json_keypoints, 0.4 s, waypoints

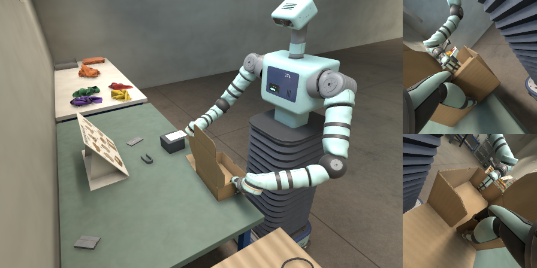R 428 -127 805, 0 0 -100, 7 100 0, 0, tips 12 34 104, 18 44 105, 2 44 104. L 405 112 805, -1 -20 -98, 2 98 -20, 4, tips 10 -34 105, 17 -49 105, 3 -51 105. Base. Camera 908 751 1576, -41 -77 -50, -87 49 -4
{"right": {"points": [428.9, -126.7, 925.3, 427.8, -136.7, 805.3, 429.1, -116.7, 805.3], "thumb": [12.3, 34.4, 104.3], "index": [18.2, 43.9, 104.8], "middle": [2.3, 44.2, 104.5]}, "left": {"points": [406.1, 135.9, 922.2, 405.5, 123.4, 802.3, 405.1, 100.3, 807.0], "thumb": [9.8, -33.9, 104.8], "index": [17.1, -49.4, 105.4], "middle": [3.3, -50.9, 104.9]}, "base": [0.0, 0.0, 0.000]}

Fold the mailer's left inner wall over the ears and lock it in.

{"right": {"points": [429.0, -127.5, 923.3, 427.7, -137.9, 803.3, 429.1, -117.1, 803.3], "thumb": [14.2, 60.4, 91.3], "index": [16.2, 26.8, 96.1], "middle": [4.6, 34.9, 99.4]}, "left": {"points": [406.2, 139.1, 921.1, 405.7, 121.5, 802.0, 405.2, 102.0, 806.5], "thumb": [12.3, -57.5, 94.3], "index": [17.3, -35.4, 99.4], "middle": [3.3, -46.4, 102.4]}, "base": [0.6, 0.7, -0.001]}
